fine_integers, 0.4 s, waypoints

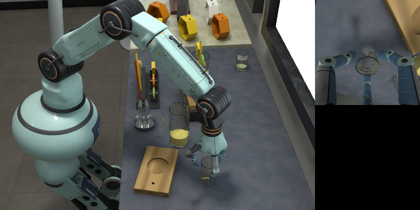R 457 -352 76, 0 1 -100, -13 99 1, 60, tips 0 -38 146, 33 19 146, -33 19 146. Base. Camera 306 -1176 997, 0 78 -63, 100 -3 -4
45684,-35154,7563,-2102,31332,105,6003,0,-3792,14617,3297,1904,14643,-3300,1893,14629,0,0,0

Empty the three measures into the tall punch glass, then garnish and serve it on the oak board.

45722,-35056,9223,-2102,31333,103,7075,0,-4395,14617,3814,2214,14643,-3802,2190,14629,-12,-6,-1
